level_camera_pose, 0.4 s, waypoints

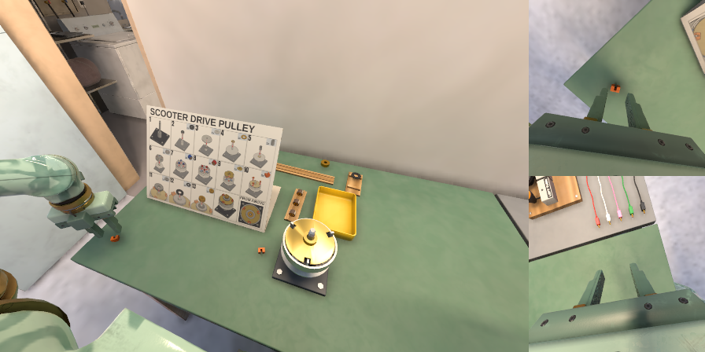R 532 340 35, 40 91 -14, -36 2 -93, 46. L -420 472 275, 0 100 0, 95 0 33, 33. Base. Camera 522, 0 70 72, 100 0 0
R633585259540591486464502407046 L395618319500600500595500533033 B500500500

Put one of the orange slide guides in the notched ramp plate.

L394626318500600501595500532033
